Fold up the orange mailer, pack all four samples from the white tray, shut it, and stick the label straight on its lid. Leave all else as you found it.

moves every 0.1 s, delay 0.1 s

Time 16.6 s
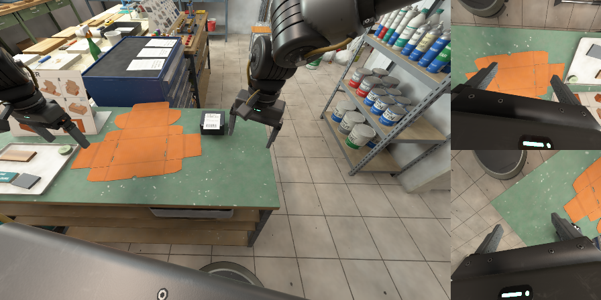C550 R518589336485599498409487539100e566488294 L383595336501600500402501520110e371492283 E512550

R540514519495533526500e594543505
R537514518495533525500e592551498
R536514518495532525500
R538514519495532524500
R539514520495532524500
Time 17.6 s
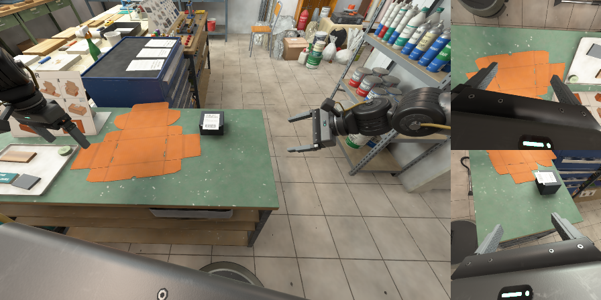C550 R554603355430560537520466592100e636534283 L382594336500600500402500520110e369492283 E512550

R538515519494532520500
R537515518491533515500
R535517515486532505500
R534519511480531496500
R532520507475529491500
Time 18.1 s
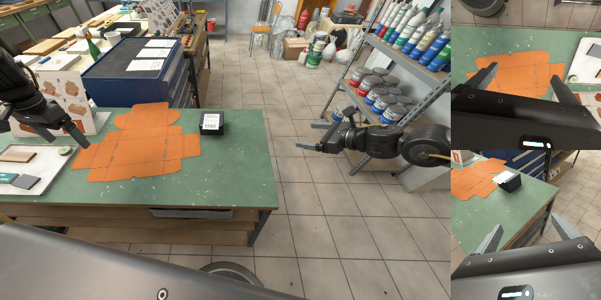C550 R572611364445553564571489570100e645548273 L382594336500600500402500520110e369492283 E512550

R531520504472528490500e477467528
R529519502470527490500
R527516500469527491500
R523513496467526494500
R519509493467525496500
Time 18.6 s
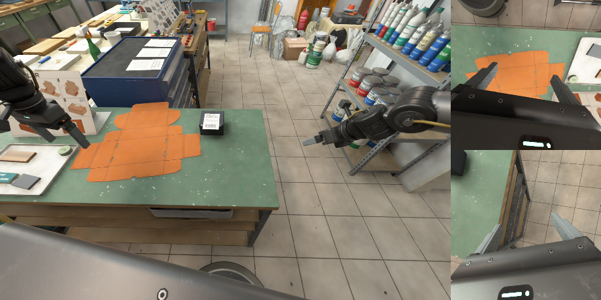C550 R586620365481586547594503533100e635535285 L383594336500600500402500520110e370492283 E512550

R517507491466525497500
R515506491468524498500
R509503494478517498500
R503500497490507499500
hold
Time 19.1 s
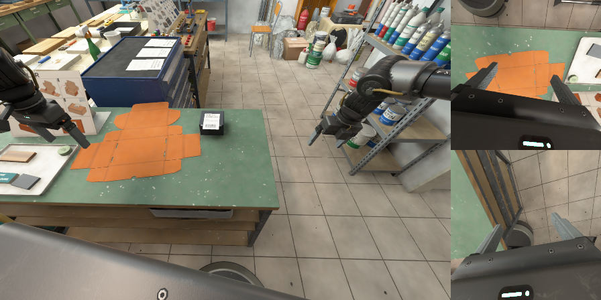C550 R593624362494599508600507495100e616532300 L383594336500600500402500520110e370492282 E512550

hold
L501499499
hold
hold
R499500501
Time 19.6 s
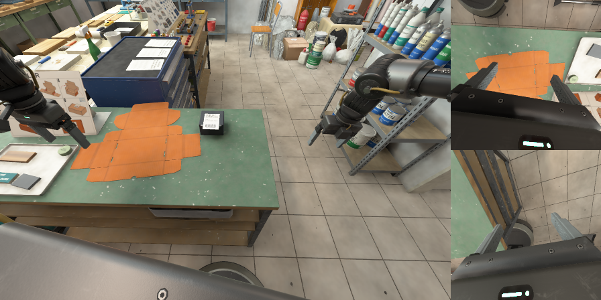C550 R593624362494600507600506495100e615532301 L383594336500600500402500520110e370492283 E512550

hold
hold
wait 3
L499501499
L497502499501501498500
L495504498502502497500
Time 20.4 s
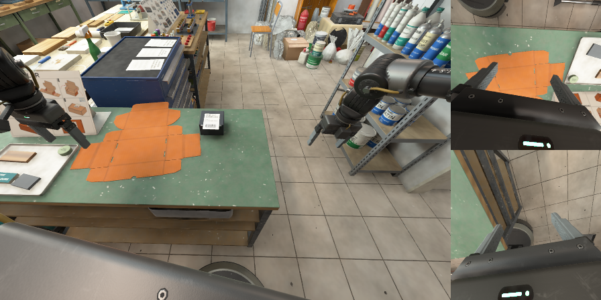C550 R593624362494600507600506496100e614532301 L382594336500600500402500520110e370492282 E512550

L493506497502503495500
L492509495503505494500e481517486
L492512495504506493500e477523483
L493516495504507492500e474529482
L495520495505509491500e474534482
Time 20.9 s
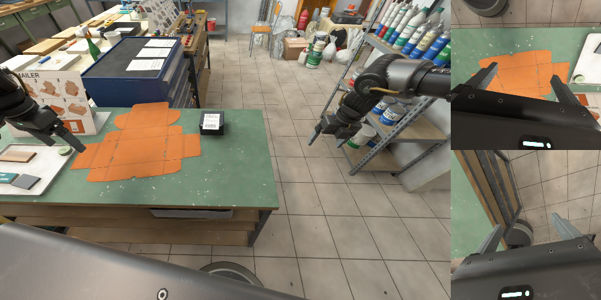C550 R593624362494600507600506496100e614532301 L379598334508600504404507526110e362499276 E512550

L499524496506511490500e474539483
L505528498507513489500e474545485
L512532500507515488500e476551490
L520536503509518487500e479557494
L530538507510521487500e483562500
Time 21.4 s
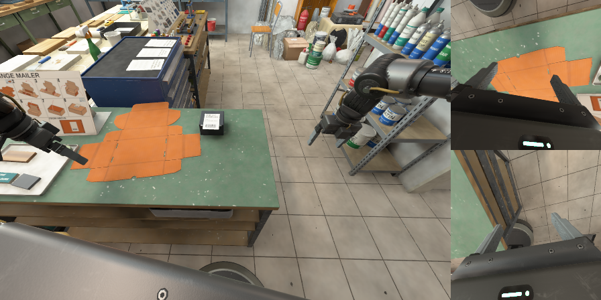C550 R593624362494600507600506496100e614532302 L380610333527596510413520546110e350519269 E512550

L540537511512524487500e490564509
L551536514513527488500e495565517
L560532517515529488500
L570528520516531488500e509560533
L578521521518534489500e517555540
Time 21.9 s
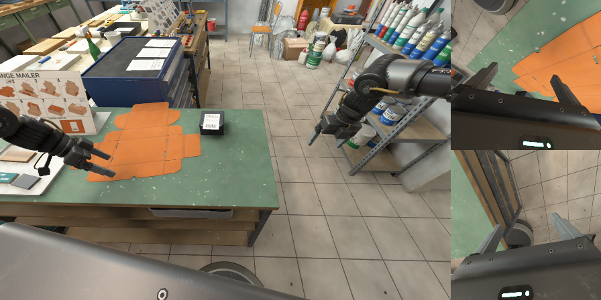C550 R593624362494600507600506496100e615532301 L400628339551585512444523580110e345549274 E512550

L586514522521537491500e525547549
L591509519522538492500e533540556
L592503515522539493500e540530559
L590499509522540495500e547520563
L581498505522539500500e550507561
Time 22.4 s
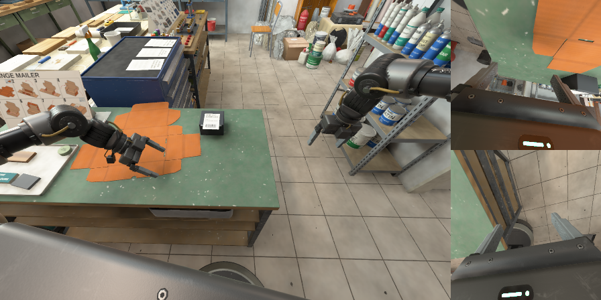C550 R593624362494600507600506496100e614532301 L441634348568573500504496600110e358571298 E512550

L565500503520536504500e550495556
L550501503519534508500e550485551
L538501505518532511500e550475546
L530499508518531512500e550470541
L522496511518529513500e548465535
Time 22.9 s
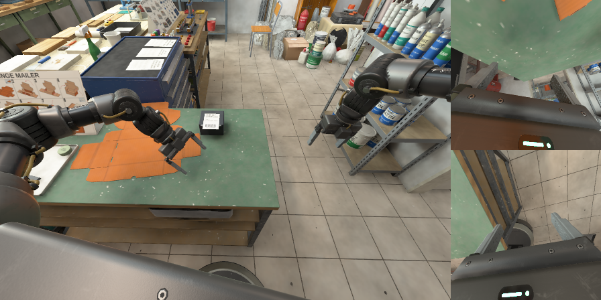C550 R593624362494600507600506496100e614532301 L471635351558580485561469573110e382568325 E512550

L515494513518527514500e545464528
L510491515517525514500e543461524
L505490517516523515500e541462518
L501488518515521514500e536462513
L498487518514518514500e532467509
